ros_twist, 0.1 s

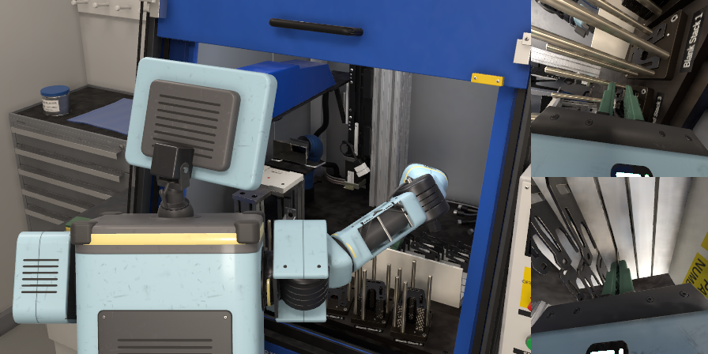R 573 -503 53, 14 23 -96, -86 51 0, 2. L 393 -263 61, 69 -67 -27, -30 7 -95, 16. Base. Camera -1247 -243 1083, 91 4 -41, 4 -100 -2

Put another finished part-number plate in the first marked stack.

right_twist: {linear: {x: 0.002, y: 0.001, z: 0.063}, angular: {x: 0.00, y: 0.00, z: 0.00}}
right_gripper: {position: 0.000}
left_twist: {linear: {x: -0.031, y: -0.014, z: -0.009}, angular: {x: 0.00, y: 0.00, z: 0.00}}
left_gripper: {position: 0.016}
cmd_vel: {linear: {x: 0.000, y: 0.000}, angular: {z: 0.00}}
